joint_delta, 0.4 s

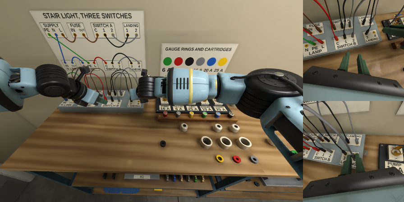R joints 121 9 -102 87 52 -59 75, 631 66 115, 67 25 -70, 33 -94 -3, 13. L joints 145 55 -121 116 78 -50 39, 558 234 142, 52 -22 -83, -45 -89 -4, 23. Torso joints 416. Base. Head 0 42. Camera 193 0 470, 74 0 -67, 0 -100 0

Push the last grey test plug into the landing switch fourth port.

R472467491419496540471487 L543556519525673380261500 T501 B500500500 E500500
